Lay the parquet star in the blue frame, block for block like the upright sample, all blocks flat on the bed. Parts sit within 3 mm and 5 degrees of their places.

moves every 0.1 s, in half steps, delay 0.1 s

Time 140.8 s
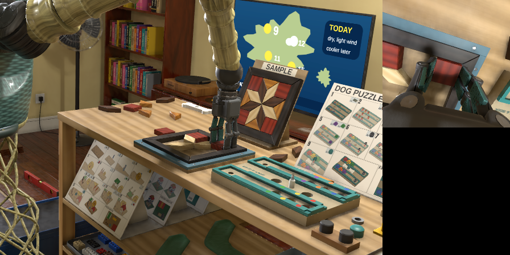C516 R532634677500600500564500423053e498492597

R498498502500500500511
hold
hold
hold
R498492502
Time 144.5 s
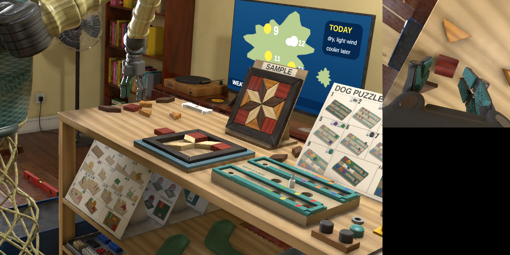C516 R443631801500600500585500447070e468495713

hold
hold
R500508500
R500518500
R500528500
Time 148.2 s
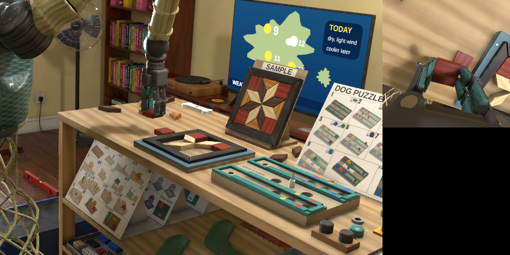C516 R471623722500600501572501431053e485469654

R534498397498508500500e504490410
R534500397498508498500e502494408
R534502399498506498500e500496412
R532504407498506500500e497496420
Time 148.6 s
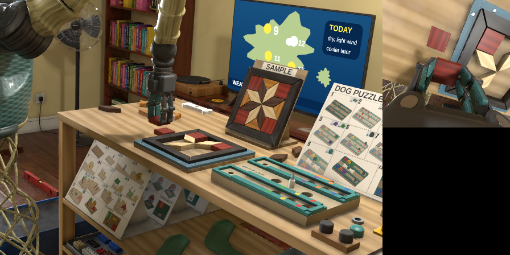C516 R477623703500600501568501427053e486467633

R529508419498506500500e499500434
R525514433498506498500e500504450
R518520451
R509524474
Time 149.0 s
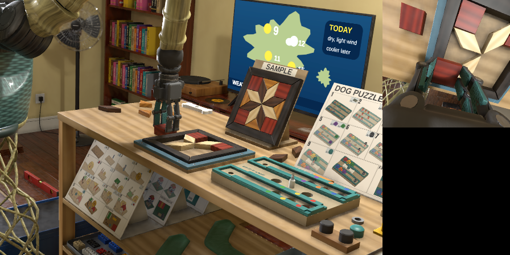C516 R483625685500600501565501424053e486467617

R504520490498500500500
hold
hold
R498498500
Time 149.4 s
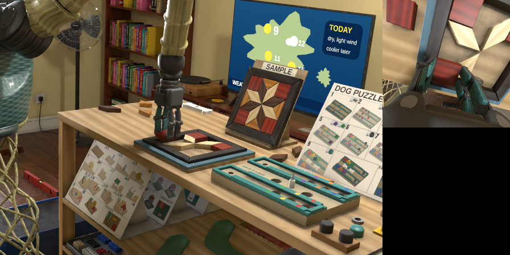C516 R485629681500600500564500423053e487469618

hold
R498502502
R498510502
R498514500
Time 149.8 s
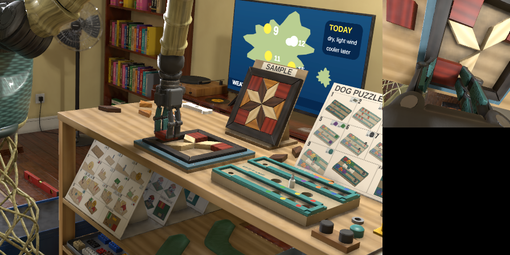C516 R485630681500600500564500423053e487469618

R498514500
R498514500
R500514500
R500510500e506508504
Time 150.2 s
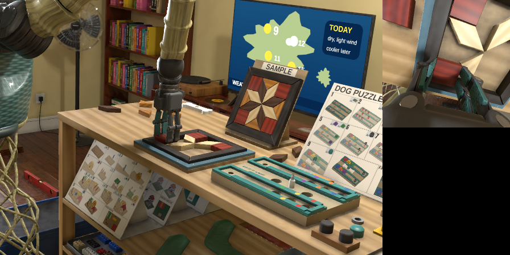C516 R484633681500600500564500423053e489470621

Re504506500
hold
hold
hold
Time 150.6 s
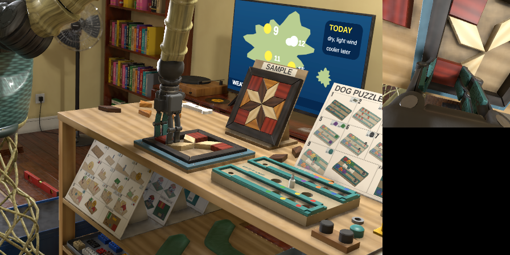C516 R485634681500600500564500423053e490471622

R498500502500502500511
hold
hold
R500498500
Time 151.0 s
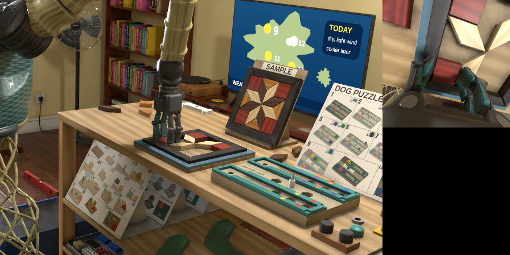C516 R484634681500600500564500423065e490471622

R500492500
R498480502
R497472522500500500505e490488496
R494468552e493490516
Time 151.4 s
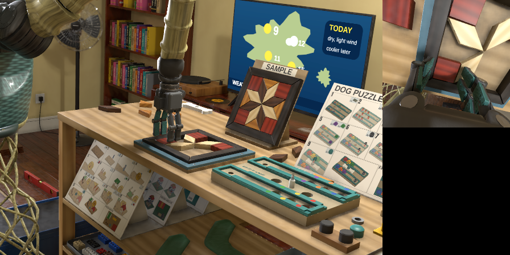C516 R484631682500600500564500423065e489470621

R493474580e498496544
R492484600e503504568
R492494604500498500500e507510580
R492500600e507514580
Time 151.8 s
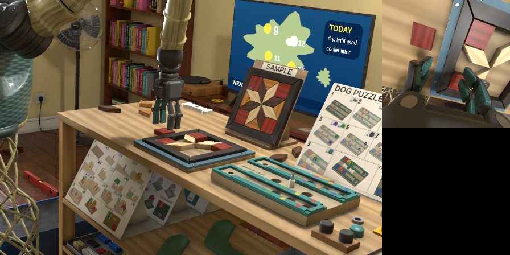C516 R483627700500600500564500423070e488469630

R492504590e505516572
R493508578e503518564
R496514558e504518552
R499520534e505518536
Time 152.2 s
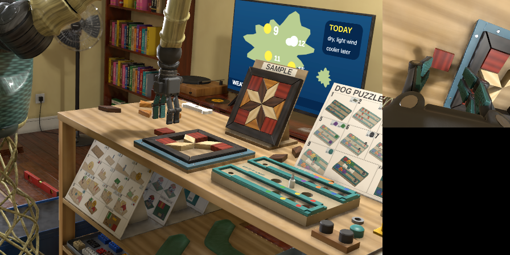C516 R481628718500600499564500423070e489472646

R499518514e503512520
Re502506508
hold
hold
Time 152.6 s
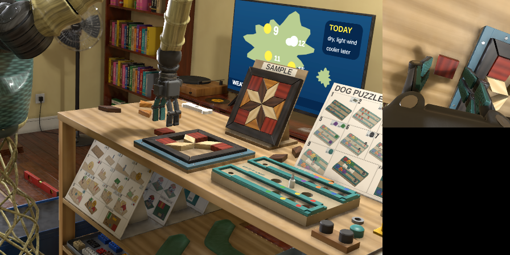C516 R481631721500600500564500423070e489475652

hold
R500508500
R500518500
R500526500500502498500e503514522
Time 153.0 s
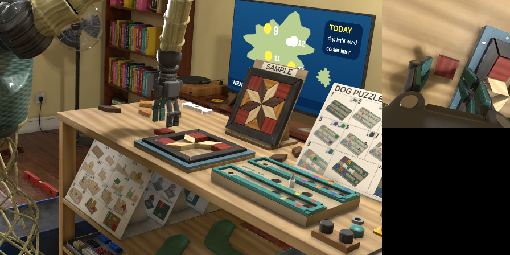C516 R481632721500600500564500423070e490475652

R498532502
R498528500
R500518500
R500510500
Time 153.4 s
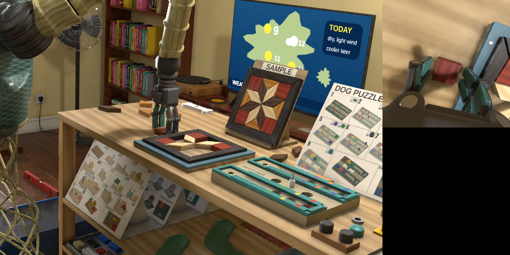C516 R481638721501600500564500423070e490478658

hold
hold
R500498500500500500460
R500498500500500500460
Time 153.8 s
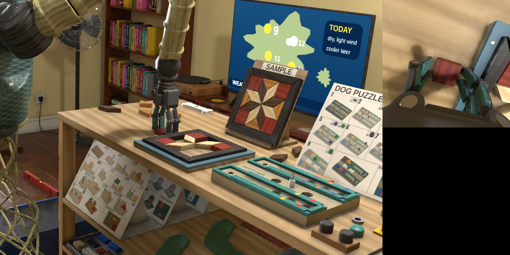C516 R481639721500600500564500423070e490478659

R500500500500500500460
R498500500500500500460
R498498500500500500490
R500486500500500500490
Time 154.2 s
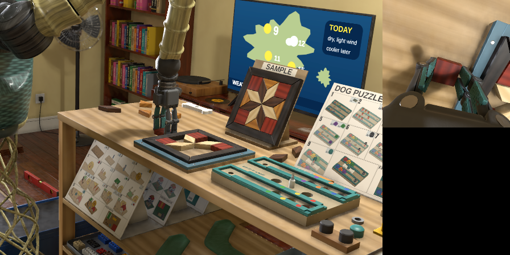C516 R481639721500600500564500423053e490478659

R500470498500500500490
R505448484e496474446
R509432466e495468416
R520440439e496472396
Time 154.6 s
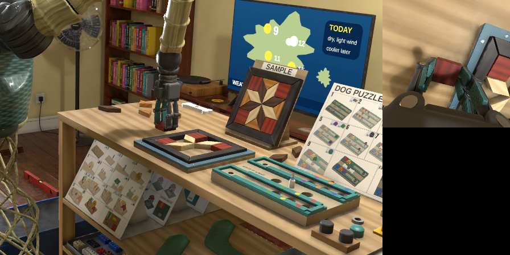C516 R482631719501600501564500423053e489475653

R531458413e499482386
R536480401e501492386
R538492397e498500392
R538500395e494504396
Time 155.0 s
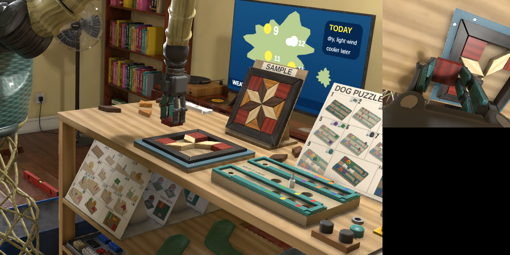C516 R489623700500600501564501423053e489470628

R538500395e490506398
R536500395e486506399
R538500397e482508403
R536502401e478508411
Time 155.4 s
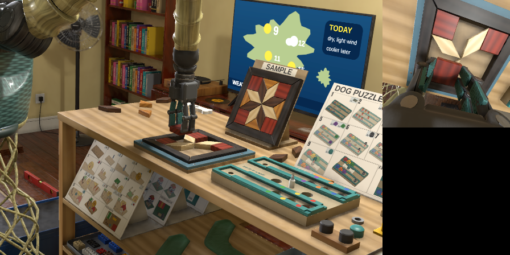C516 R497623678500600501564501423053e487472604

R534506409e479508425
R529512423e484506447
R524518439e488494488
R516524461e497482528
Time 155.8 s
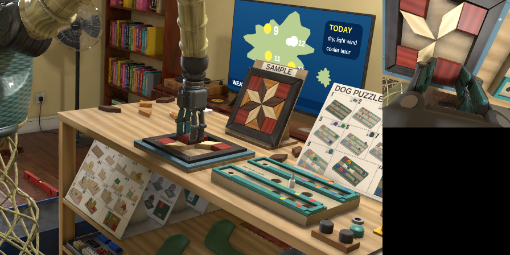C516 R504625660500600501564501423053e483474586

R507522482498498500500e505488534
R500514496e507498520
Re502500506
hold
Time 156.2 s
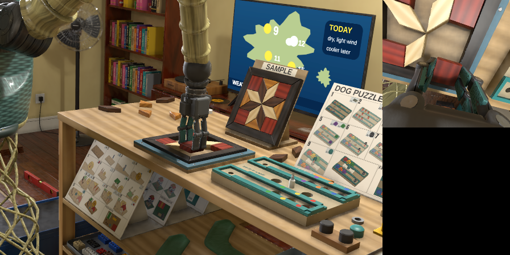C516 R506629656500600500564500423053e483472590

hold
hold
hold
hold
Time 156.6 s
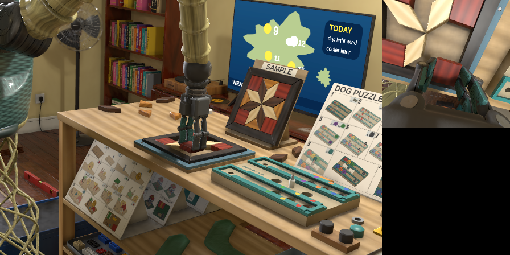C516 R506629656500600500564500423053e483472590

hold
hold
R500504502
R500512500500502500500
R500516500
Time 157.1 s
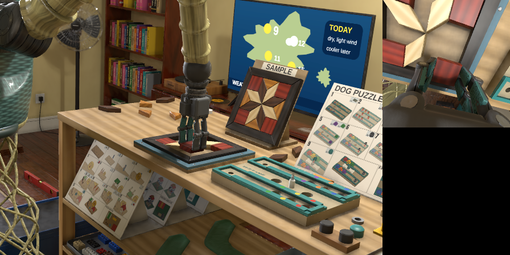C516 R506630656500600500564500423053e484473591

R500514502
R500512502
R498510500e508508504
R498506500e504506500
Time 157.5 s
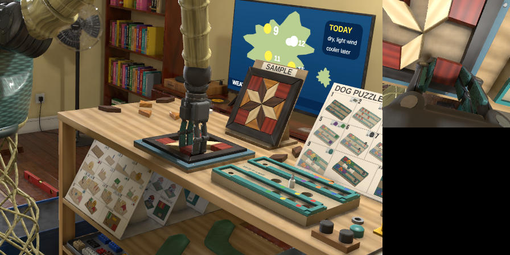C516 R506633656500600500564500423053e486474593

Re502502500
hold
hold
R498498502498500500511
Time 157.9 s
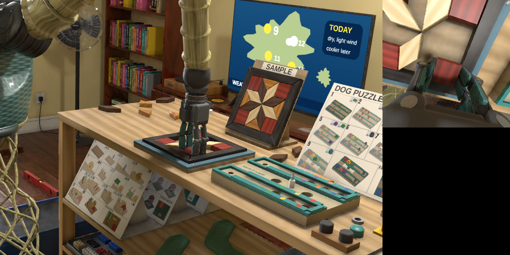C516 R506634656500600500564500423053e486475593

hold
R500500500500500500500
hold
R498496500
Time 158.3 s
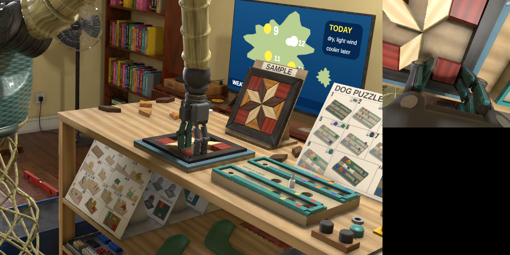C516 R506634656500600500564500423065e486475594

R498486504
R498474512500496500484e488490492
R494468540500488500500e494492504
R489470570500480500500e507496526
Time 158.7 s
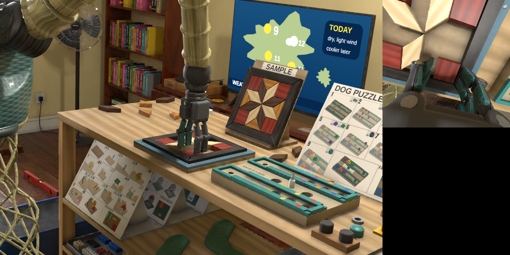C516 R506631657500600500564500424063e485473593

R488480594500474500500e520504551
R488490608500472500500e527510567
R486498612500470500500e529516577
R484498611500468500500e527516581
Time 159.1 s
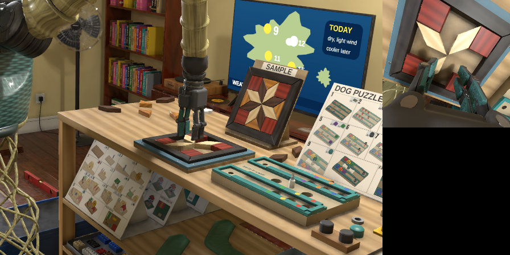C516 R504627675500600500577500436049e488474603

R484500609500468500500e523516583
R486500612502470500500e521516583
R485500614502470500500e517518583
R486498612502468500500e513520583
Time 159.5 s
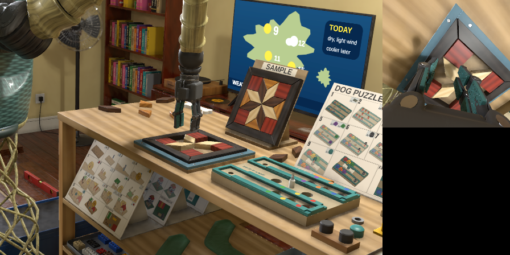C516 R500627699500600499590499456049e493477622

R486500612502468500500e511522580
R486498612502470500500e509522582
R485500614502470500500e507524582
R488500612502468500500e503526580
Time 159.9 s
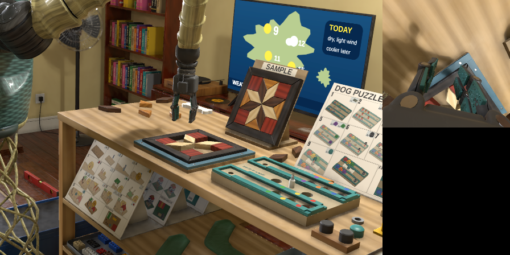C516 R498627720500600499597499475049e495481641

R488500612502468500500e501530578
R486500612502470500500e499530578
R486500610502470500500e497532578
R486500610502468500500e493532576
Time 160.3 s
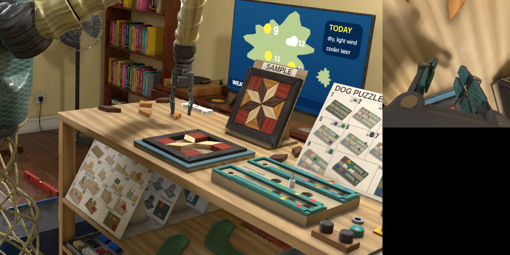C516 R494627747500600499600500501049e496487659

R488500608502470500500e491536574
R488502600502472500500e491536570
R489506588502476498500e489534564
R491512574502480498500
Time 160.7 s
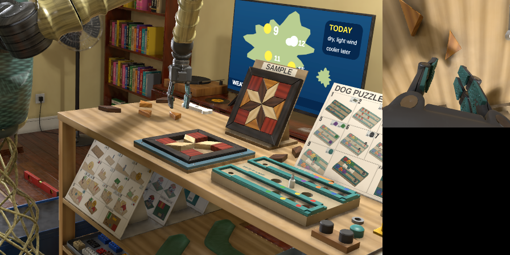C516 R491627770500600499597500523049e494495675

R494518548500486500500
R497520524500492500500
R500514508
hold
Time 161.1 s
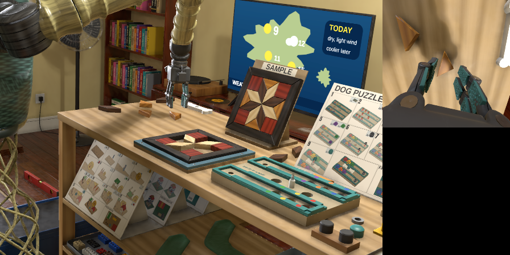C516 R490630781500600499594501533049e492501685

hold
hold
hold
hold
hold
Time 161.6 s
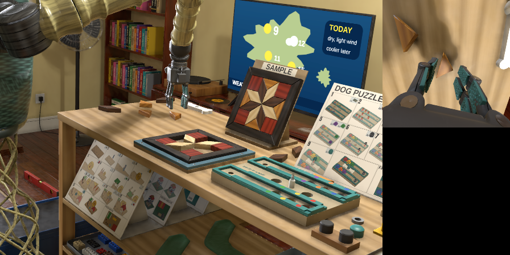C516 R490631781500600500594500534049e492502685

R500500498
hold
hold
hold
R498506500
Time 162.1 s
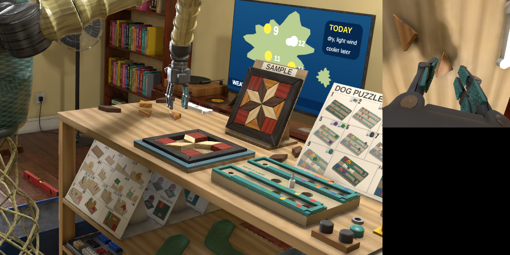C516 R490631781500600500594500534049e492502685

R498514500
R498526500500502500500
R498530500
R498526500
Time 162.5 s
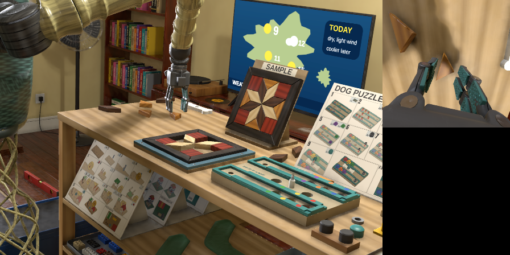C516 R490636781500600499594500533049e492503686

R500516500
R500510500
hold
hold
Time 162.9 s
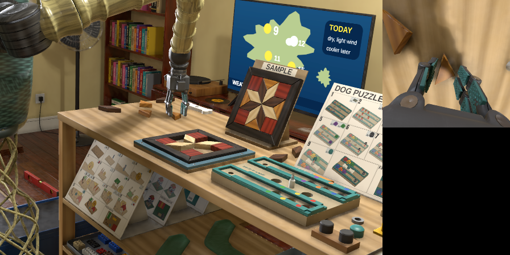C516 R490639781500600499594500533049e492505688

R498500500502500500460
R498498500502500500460
R500498500500500500460
R500500500500500500467
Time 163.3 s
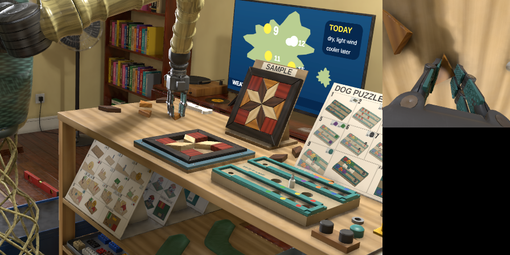C516 R490639781500600500594500533032e492505687

R498498500e504504496
R500486500e504498492
R500472496e500486488
R499450484500498500500e501468472
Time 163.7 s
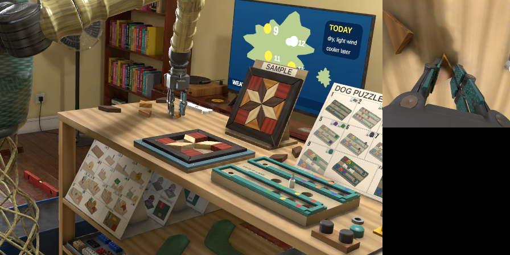C516 R490637781500600500594500533032e493505687

R499436466498496500500e504456454
R500440438498494500500e511452430
R502458410500492500500
R504478396500492502500
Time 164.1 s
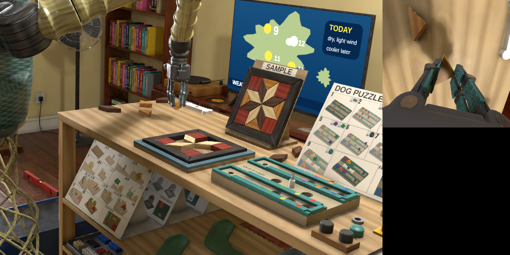C516 R490625771501600500593499536032e494497677

R502490394498492502500
R502498392498490500500e516480411
R502500392498490500500e516486407
R502500392498490502500e514492406
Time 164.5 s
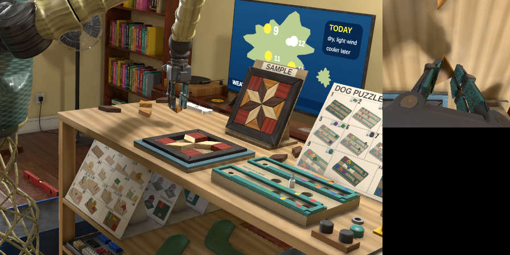C516 R491623748501600501590499543032e497490657

R502500392498490500500e510492404
R502500392498490500500e508496398
R502500392498492500500
R502500390498490500500
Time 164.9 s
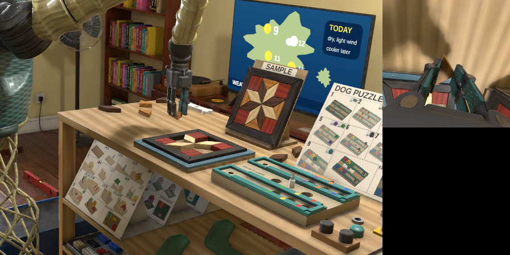C516 R491623725500600501587499549032e500488635

R502500392498490500500e496506392
R502500392498490500500e495512386
R502502392498490500500e489516383
R502500392498490500500e483520381
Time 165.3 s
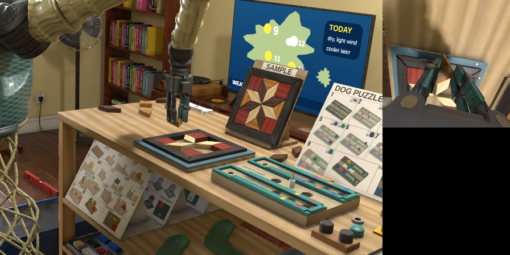C516 R492623701500600501583499556032e499489611

R502500392498492500500e477526377
R502502398496492500500e475530383
R502506406496492500500e470528397
R503512420498492500500
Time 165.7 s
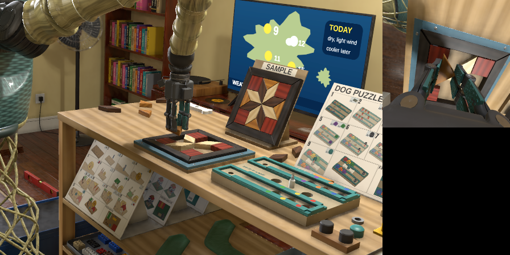C516 R493624679500600501579499561032e494495583

R503518436498494500500
R502522460
R501522482e502510494
R500514494e504510500
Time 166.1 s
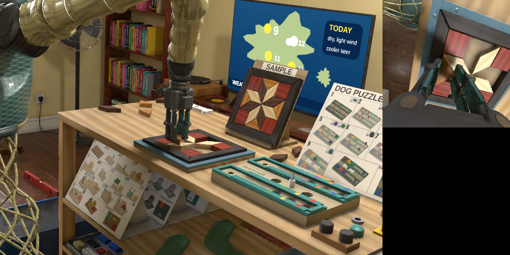C516 R493628667500600501577499564032e489499569

R500504498
hold
hold
hold
